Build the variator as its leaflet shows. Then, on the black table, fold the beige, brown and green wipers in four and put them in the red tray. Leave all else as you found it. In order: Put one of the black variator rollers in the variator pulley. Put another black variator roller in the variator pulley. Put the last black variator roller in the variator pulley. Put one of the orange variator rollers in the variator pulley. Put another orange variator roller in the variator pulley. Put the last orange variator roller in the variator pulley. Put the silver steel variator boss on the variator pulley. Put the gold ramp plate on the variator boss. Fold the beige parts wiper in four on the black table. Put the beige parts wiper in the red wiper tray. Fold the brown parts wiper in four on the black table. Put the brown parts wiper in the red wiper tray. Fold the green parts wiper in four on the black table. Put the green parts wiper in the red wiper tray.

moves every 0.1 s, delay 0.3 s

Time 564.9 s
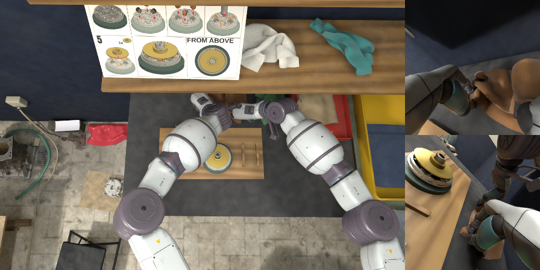C575 R547793353499597526402494517000t522550651i530568653m506570653e628720243 L505794360497600504558505419000t521451651i529433654m505435652e464691250

R510486494501505508500t500506499i500495499m500498500 L500482492504508503500e484490489
R511485492500507509500t501508497i499494498m500497499 L500482490505509502500e481488486
R512484489500508509500t501510497i499492498m500497499 L501480486505510502500
R513482487501508509500t501513495i499490496m500496498 L501479484505511502500
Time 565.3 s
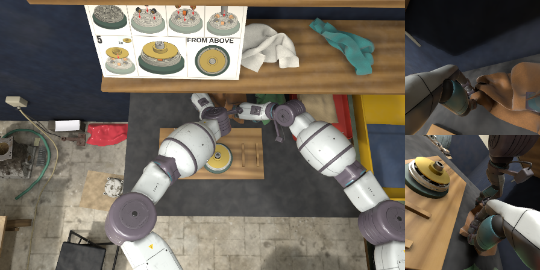C575 R550788352492596528403486520000t522550651i530568653m506569653e640720243 L505788359493599510551512415000t521451651i529433654m505435652e459688247

R514483485501507510500t502514495i500488496 L501479481504511502500
R515483484500507510500i500490496m500497499 L501478480504511501500
R512485485500506508500e535492491 L501481482504509501500
R509488487500504506500t500493503i500501501m500502503e527490493 L500485486503507501500
